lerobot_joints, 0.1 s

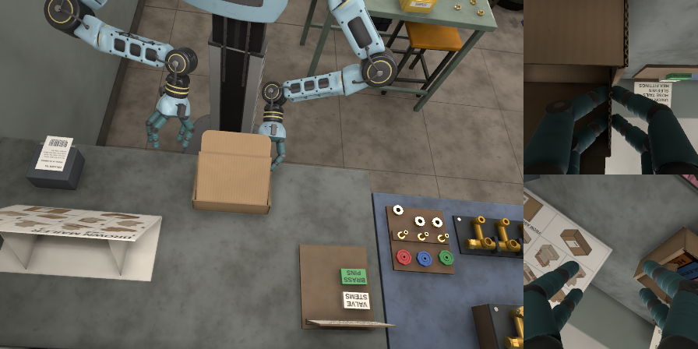R joints 55 33 -87 120 20 -91 -46, 447 -72 190, 59 -5 -80, -52 73 -43, 69, tips 18 -42 131, 19 42 131, -19 43 131, -19 -42 131. L joints 29 55 -95 118 -38 -81 24, 408 221 113, 88 17 -44, -19 98 -1, 0, tips 19 6 130, 19 -7 130, -19 -7 131, -19 6 130. Torso joints 854. Base. Camera 934 198 1062, -46 1 -89, -21 97 12
{"right_j1.pos": 54.9, "right_j2.pos": 33.3, "right_j3.pos": -87.4, "right_j4.pos": 120.3, "right_j5.pos": 19.7, "right_j6.pos": -90.8, "right_j7.pos": -45.9, "right_grip.pos": 61, "right_thumb_x.pos": 18.3, "right_thumb_y.pos": -42.4, "right_thumb_z.pos": 131.0, "right_index_x.pos": 18.6, "right_index_y.pos": 42.5, "right_index_z.pos": 130.9, "right_middle_x.pos": -18.6, "right_middle_y.pos": 42.6, "right_middle_z.pos": 131.3, "right_ring_x.pos": -18.6, "right_ring_y.pos": -42.4, "right_ring_z.pos": 131.3, "left_j1.pos": 29.4, "left_j2.pos": 54.6, "left_j3.pos": -95.5, "left_j4.pos": 118.3, "left_j5.pos": -37.9, "left_j6.pos": -80.5, "left_j7.pos": 24.1, "left_grip.pos": 0, "left_thumb_x.pos": 18.9, "left_thumb_y.pos": 6.0, "left_thumb_z.pos": 130.5, "left_index_x.pos": 18.6, "left_index_y.pos": -7.1, "left_index_z.pos": 130.4, "left_middle_x.pos": -18.6, "left_middle_y.pos": -7.0, "left_middle_z.pos": 130.5, "left_ring_x.pos": -18.6, "left_ring_y.pos": 6.2, "left_ring_z.pos": 130.1, "t1.pos": 853.8, "forward.pos": 0.0, "left.pos": 0.0, "turn_left.pos": 0.0}

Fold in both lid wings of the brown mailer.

{"right_j1.pos": 64.4, "right_j2.pos": 27.1, "right_j3.pos": -85.7, "right_j4.pos": 113.5, "right_j5.pos": 37.4, "right_j6.pos": -96.6, "right_j7.pos": -69.6, "right_grip.pos": 62, "right_thumb_x.pos": 18.3, "right_thumb_y.pos": -42.6, "right_thumb_z.pos": 131.0, "right_index_x.pos": 18.6, "right_index_y.pos": 42.6, "right_index_z.pos": 130.7, "right_middle_x.pos": -18.6, "right_middle_y.pos": 42.7, "right_middle_z.pos": 130.6, "right_ring_x.pos": -18.6, "right_ring_y.pos": -43.1, "right_ring_z.pos": 131.4, "left_j1.pos": 29.3, "left_j2.pos": 54.6, "left_j3.pos": -95.5, "left_j4.pos": 118.2, "left_j5.pos": -38.0, "left_j6.pos": -80.4, "left_j7.pos": 24.3, "left_grip.pos": 0, "left_thumb_x.pos": 18.9, "left_thumb_y.pos": -8.1, "left_thumb_z.pos": 123.4, "left_index_x.pos": 18.6, "left_index_y.pos": 15.5, "left_index_z.pos": 117.3, "left_middle_x.pos": -18.6, "left_middle_y.pos": 15.3, "left_middle_z.pos": 117.2, "left_ring_x.pos": -18.6, "left_ring_y.pos": -14.9, "left_ring_z.pos": 118.0, "t1.pos": 853.7, "forward.pos": 0.1, "left.pos": 0.0, "turn_left.pos": 0.0}
